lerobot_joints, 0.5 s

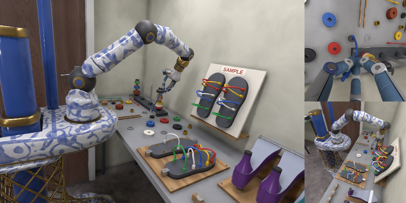R joints 24 44 39 74 -2 79 -58, 558 79 216, -22 37 -90, 43 87 26, 0, tips 0 -6 148, 3 3 147, -6 5 148. Torso joints 536. Base. Camera -50 -770 451, 50 82 -29, 86 -50 9
{"j1.pos": 24.1, "j2.pos": 44.4, "j3.pos": 39.0, "j4.pos": 73.9, "j5.pos": -2.5, "j6.pos": 79.0, "j7.pos": -57.6, "grip.pos": 0, "thumb_x.pos": 0.0, "thumb_y.pos": -5.6, "thumb_z.pos": 148.0, "index_x.pos": 3.1, "index_y.pos": 3.1, "index_z.pos": 147.0, "middle_x.pos": -6.3, "middle_y.pos": 5.0, "middle_z.pos": 147.9, "t1.pos": 535.9, "forward.pos": 0.0, "left.pos": 0.0, "turn_left.pos": 0.0}

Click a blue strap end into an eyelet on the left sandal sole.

{"j1.pos": 22.7, "j2.pos": 42.0, "j3.pos": 43.0, "j4.pos": 83.0, "j5.pos": -7.3, "j6.pos": 85.5, "j7.pos": -71.1, "grip.pos": 43, "thumb_x.pos": 0.0, "thumb_y.pos": 32.0, "thumb_z.pos": 116.2, "index_x.pos": -36.8, "index_y.pos": -21.2, "index_z.pos": 98.6, "middle_x.pos": 37.0, "middle_y.pos": -21.0, "middle_z.pos": 98.2, "t1.pos": 535.9, "forward.pos": 0.0, "left.pos": 0.1, "turn_left.pos": 0.0}
